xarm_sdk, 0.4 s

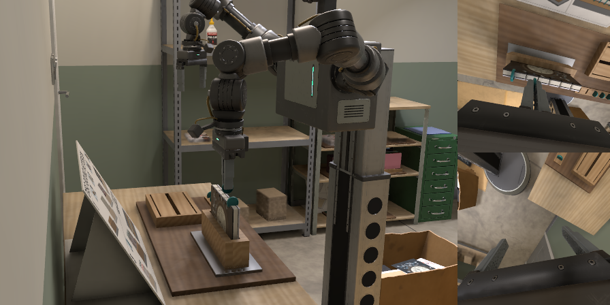R 431 -219 336, 0 0 -100, 82 57 0, 110. L 565 442 194, 0 0 -100, -10 -99 0, 4. Base. Camera 1042 1605 578, -37 -90 -24, -93 38 1
right.set_servo_cartesian([430.7, -218.9, 336.3, 180.0, 0.2, 124.9])
right.set_gripper_position(850)
left.set_servo_cartesian([565.1, 441.6, 194.4, 179.8, 0.2, -5.7])
left.set_gripper_position(30)
base.move(0.0, 0.0, 0.0)

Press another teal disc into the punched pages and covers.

right.set_servo_cartesian([430.9, -219.2, 336.1, 180.0, 0.2, 124.9])
left.set_servo_cartesian([568.8, 459.6, 187.8, 180.1, 0.1, -5.7])
left.set_gripper_position(0)
base.move(-0.1, 0.0, 0.0)
